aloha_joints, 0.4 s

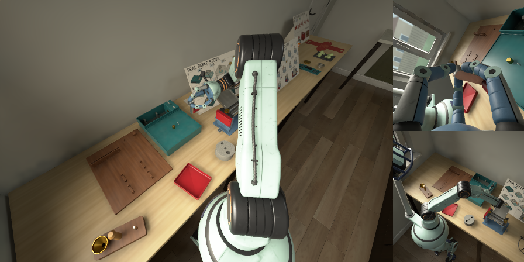R joints 49 44 88 59 107 32, 428 -190 262, 24 95 -20, 1 -21 -98, 14, tips 0 -14 144, 13 7 145, -15 8 145. Torso joints 313. Base. Camera 25 158 700, 46 -43 -78, -69 -73 0
[0.849, 0.766, 1.529, 1.026, 1.868, 0.566, 0.10, 0.000, -0.014, 0.144, 0.013, 0.007, 0.145, -0.015, 0.008, 0.145, 0.313, 0.000, 0.000, 0.000]

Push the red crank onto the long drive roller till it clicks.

[0.854, 0.766, 1.528, 1.022, 1.873, 0.564, 0.00, -0.001, -0.008, 0.141, 0.000, 0.003, 0.138, 0.002, 0.000, 0.135, 0.312, -0.010, -0.010, 0.000]
